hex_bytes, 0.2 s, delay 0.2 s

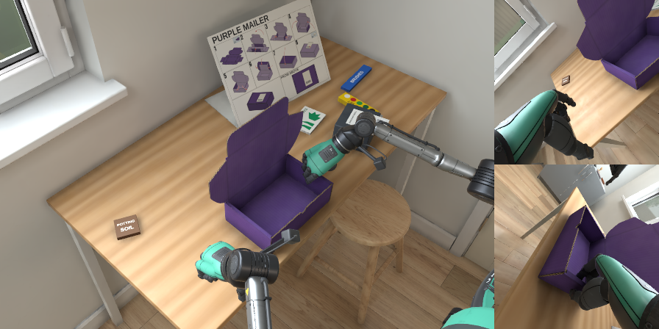R 184 968 855, -20 94 28, -81 0 -58, 0, tips 14 37 124, 17 55 124, 6 46 62, -10 43 56, -22 42 51. L -39 858 484, 0 100 0, 63 0 -78, 60, tips 15 4 125, 15 -97 125, 6 -44 74, -10 -41 66, -21 -39 59. Base. Camera 1014, 0 73 68, 100 0 0

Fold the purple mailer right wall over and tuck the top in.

800800800800800800FF58008008008008008008008008008008008008008008008008008008008008006158008008008008008008008008008008008008008008007FF7D9807
